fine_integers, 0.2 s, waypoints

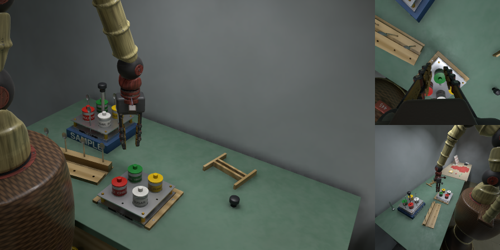R 484 -2 164, 0 -1 -100, 81 -59 1, 35. Base. Camera -297 -838 896, 69 52 -50, 64 -77 8
48410,-200,16371,27909,14213,1,3470,0,0,0

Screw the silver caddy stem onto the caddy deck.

50970,4538,18371,27124,15830,29,3476,17,48,2
